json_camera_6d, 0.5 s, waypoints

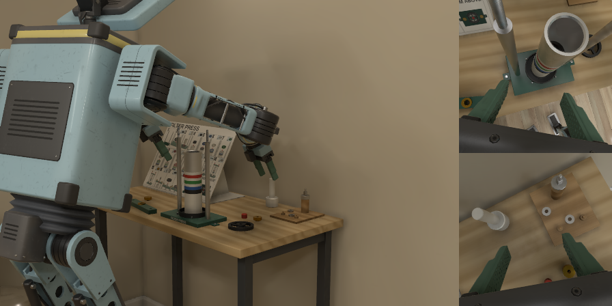R 133 73 2152, 38 85 36, 49 15 -86, 72. L -214 6 2083, 46 84 29, 29 16 -94, 72. Base. Camera 570, 0 -99 -16
{"right": {"position": [0.133, 0.073, 2.152], "rotation": [0.782, -0.505, 0.365, 0.494, 0.145, -0.857], "gripper": 0.072}, "left": {"position": [-0.214, 0.006, 2.083], "rotation": [0.836, -0.522, 0.171, 0.293, 0.160, -0.943], "gripper": 0.072}, "base": [0.000, 0.000, 0.000]}

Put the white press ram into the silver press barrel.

{"right": {"position": [0.133, 0.073, 2.152], "rotation": [0.782, -0.506, 0.364, 0.493, 0.144, -0.858], "gripper": 0.072}, "left": {"position": [-0.296, 0.051, 2.116], "rotation": [0.903, -0.320, -0.285, -0.245, 0.161, -0.956], "gripper": 0.072}, "base": [0.000, 0.000, 0.000]}
